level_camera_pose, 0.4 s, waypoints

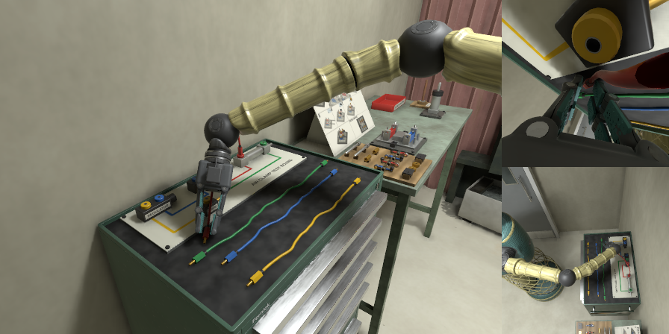R -116 453 577, -15 75 -65, 98 18 -2, 21. Base. Camera 486, -2 47 88, 100 3 0
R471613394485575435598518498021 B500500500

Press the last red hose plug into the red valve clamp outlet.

R471612394485575435598518498000
